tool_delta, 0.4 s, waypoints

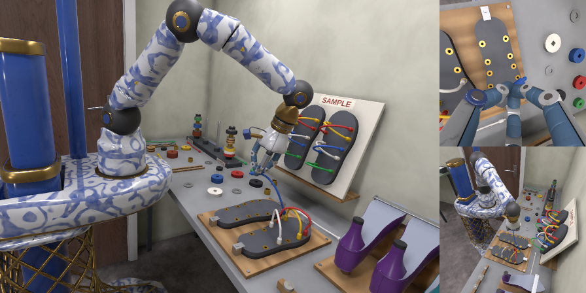R 142 276 686, -25 94 22, 22 -17 96, 0, tips 0 -6 148, 2 3 144, -8 7 148. Base. Camera 451, 3 29 96, 100 -9 0

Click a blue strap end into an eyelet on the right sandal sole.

R450483470494481551517t500520488i485489488m525484481 B500500500
